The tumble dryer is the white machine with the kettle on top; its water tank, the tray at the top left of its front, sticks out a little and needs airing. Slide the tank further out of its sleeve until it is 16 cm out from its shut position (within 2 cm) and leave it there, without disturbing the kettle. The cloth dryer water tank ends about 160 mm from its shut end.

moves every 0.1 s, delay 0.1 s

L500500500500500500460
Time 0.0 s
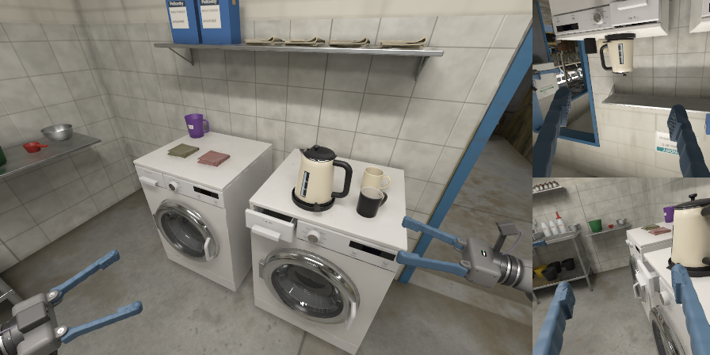C532 R584606349416507553554504584124e635611231 L426612327573507568435477573124e388627202

L503503503501500501460
L508506508502500504460
L517514518505499508500
L527523529508498513500
L537531538511497517460e529528532
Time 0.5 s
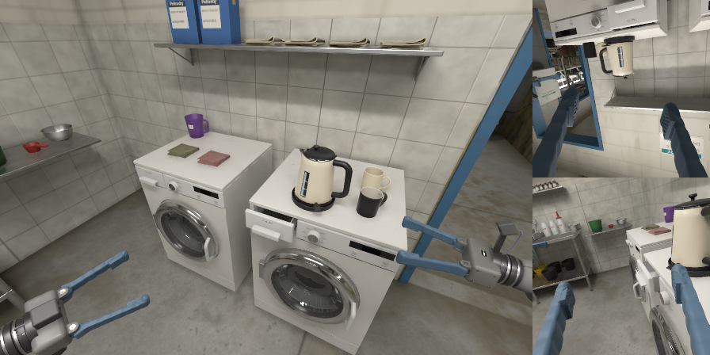C532 R584606349416507553554504584124e635611231 L430615330573509568437471572092e389629204

L543536544512497519466e537531537
L545538547513497521500e544531539
L546539549513497521500e548528539
L546538549513497522500e551524538
L546538549513497522500
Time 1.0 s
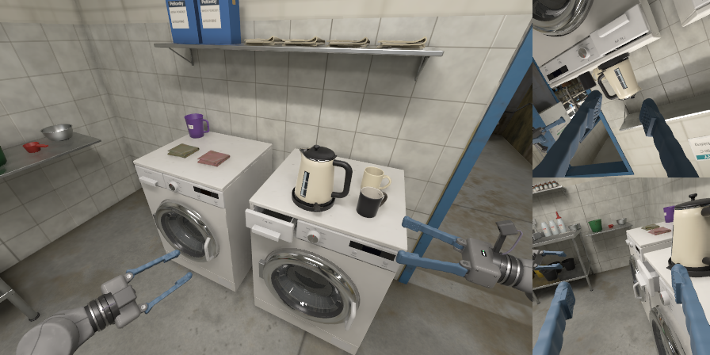C532 R584606349416507553554504584124e635611231 L448631350567515573447441561050e405641219

L546538549513496522500
L546539549513496522500
L546539549513496522500
L546539550513497522500e552504535
L546539550513497522500
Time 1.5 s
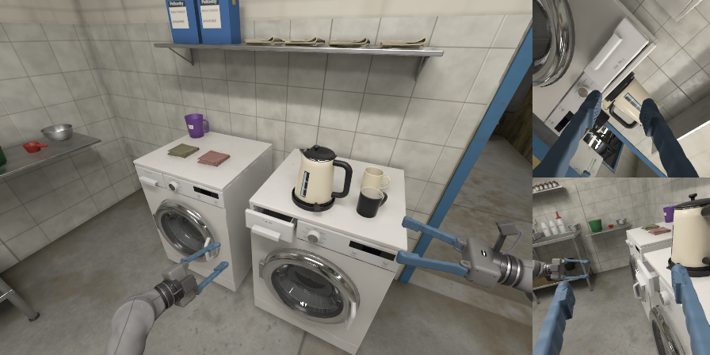C532 R584606349416507553554504584124e635611231 L468647371558519580467416544050e427648235

L546539550513497522500
L544539549513496521500
L541537547513496521500
L536533543511497518500
L530528537509497516500
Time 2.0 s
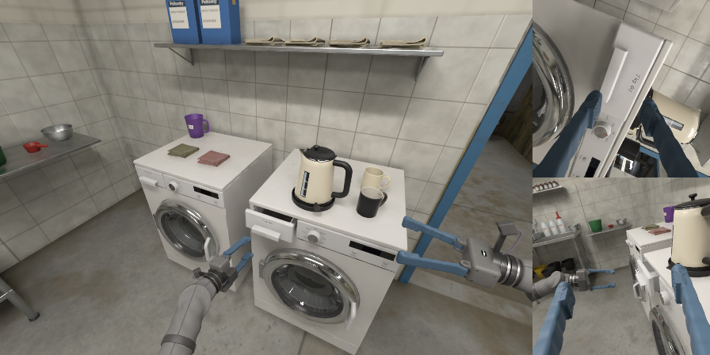C532 R584606349416507554554504584124e635611231 L487663392548518586494403524050e443647252

L521522528506498512500
L512516520504498509500
L505511512
hold
hold
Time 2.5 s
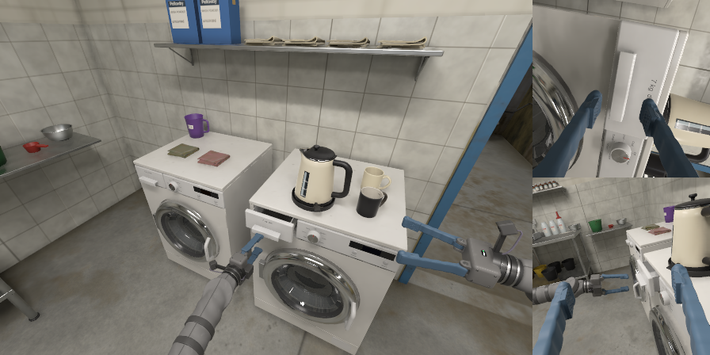C532 R584606349416507553554504584124e635611231 L495670402544517588507402516050e443642266

hold
L499501500500500500500
hold
hold
hold
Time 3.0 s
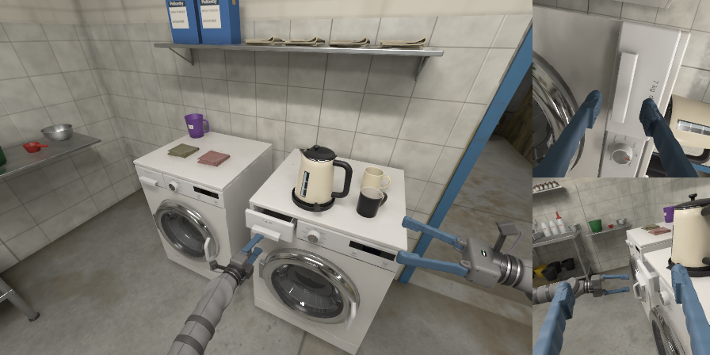C532 R584606349416507553554504584124e635611231 L495671402544517588508402516050e443642266

L501500502e504499501
L505502512e508494513
L510503524e518487526
L514504533e529480535
L516503534
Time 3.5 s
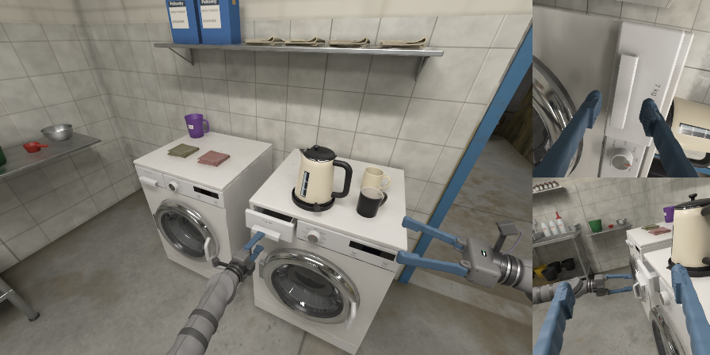C532 R584606349416507554554504584124e635611231 L497671407544517588507401515050e445640270

L515502527
L511502518
L506501509
L503501504
hold
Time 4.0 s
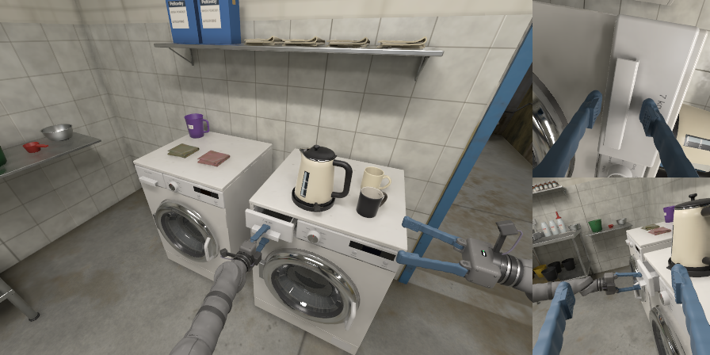C532 R584606349416507554554504584124e635611231 L502672416544517588507401515050e457632282

L500501500500500500460
L499500500500500500460
L499500500500500500460
hold
L500500500500500500460
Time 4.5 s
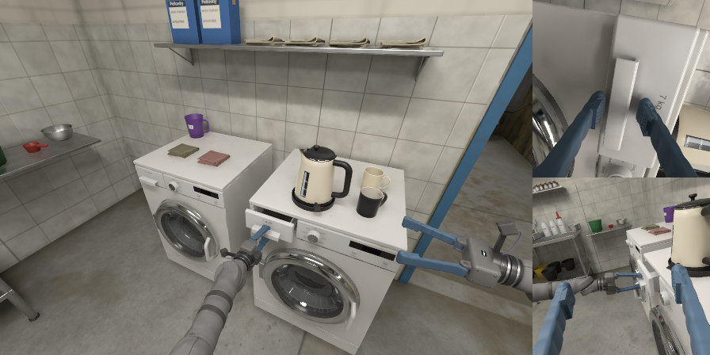C532 R584606349416507553554504584124e635611231 L502672416544517588507401515030e457631282

L500498501500500500477
L500498500
L497498495
L493498487
L486498474
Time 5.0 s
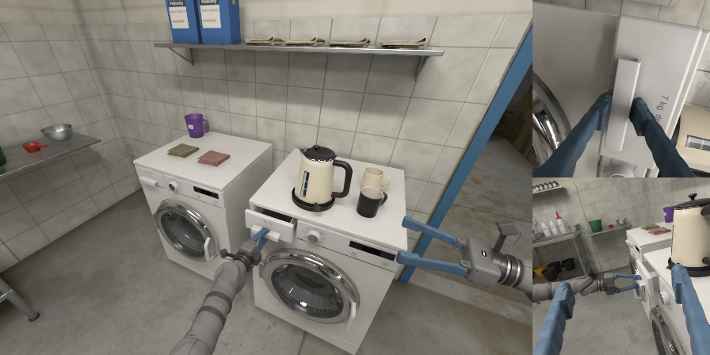C532 R584606349416507553554504584124e635611231 L501672415544517588508402516023e457632281

L480498463
L477498454e452527453
L477498452e466524449
L479498458e484519452
L482498465e493514459
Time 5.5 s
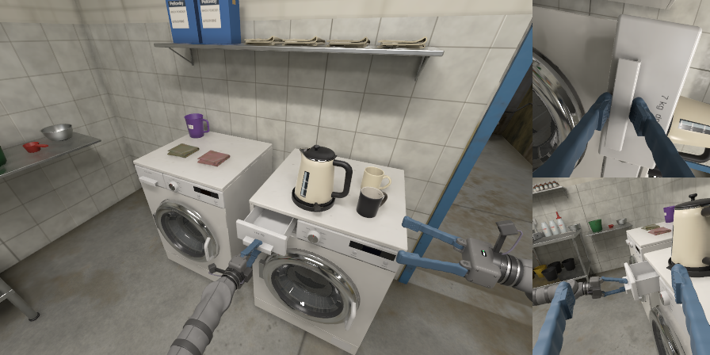C532 R584606349416507553554504584124e635611231 L493672398544517588507402516023e441642265

L487498476e498509471
L491497484500500500527e500505480
L494498491e502503489
hold
L498498498
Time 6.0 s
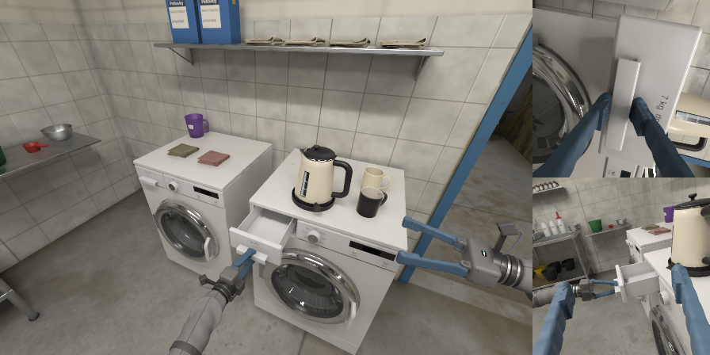C532 R584606349416507554554504584124e635611231 L489672389544517588507401516023e438646253

hold
hold
L500502499
hold
hold
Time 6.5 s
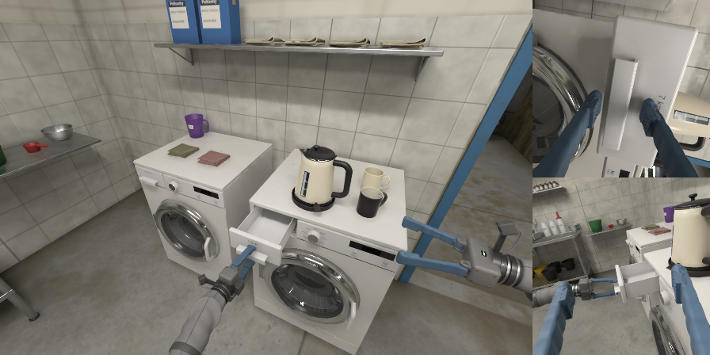C532 R584606349416507553554504584124e635611231 L488672389544517588507401516050e439647252

hold
L494500489
L489498477
L481495462
L478491454
L478488456
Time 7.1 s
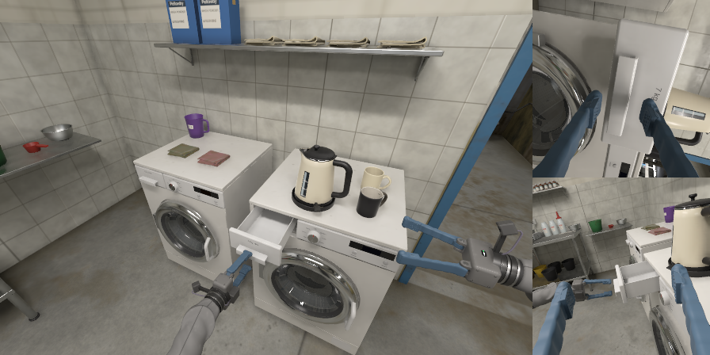C532 R584606349416507553554504584124e635611231 L484671381544518588508402516050e439648244

L483487464
L489490478
hold
hold
hold
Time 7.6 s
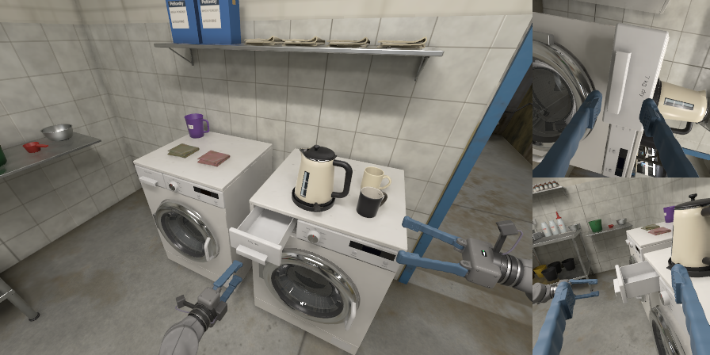C532 R584606349416507553554504584124e635611231 L478667369544518588508402516050e436649229

hold
hold
hold
hold
hold
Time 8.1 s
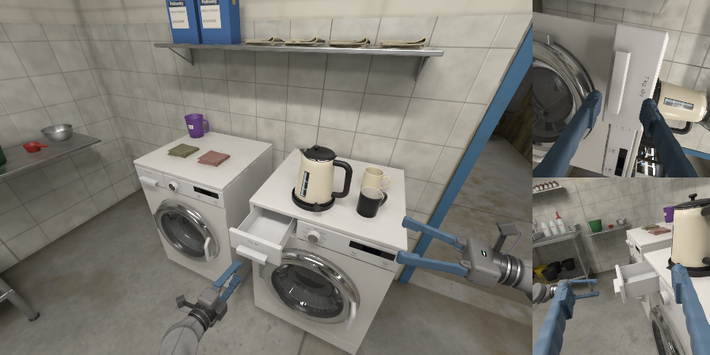C532 R584606349416507553554504584124e635611231 L478667369544517588508402516050e436649229

hold
hold
hold
hold
hold
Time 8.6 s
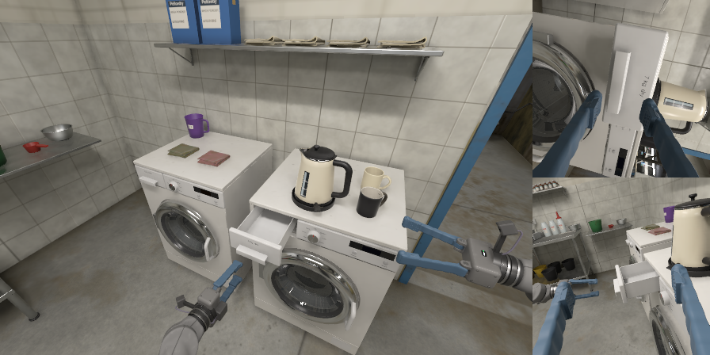C532 R584606349416507553554504584124e635611231 L478667369544517588507402516050e436649229

done
